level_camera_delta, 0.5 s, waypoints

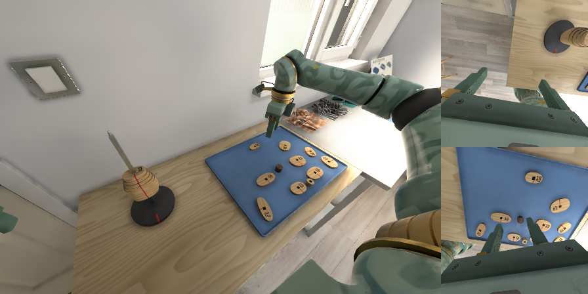R 193 321 451, -1 100 0, 56 1 83, 51. L -364 222 56, 0 100 0, 88 0 47, 110. Base. Head -28 42. Camera 520, 0 67 74, 100 0 0

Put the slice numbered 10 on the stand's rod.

R632556540500564499500 L500500500500500500500 B500500500
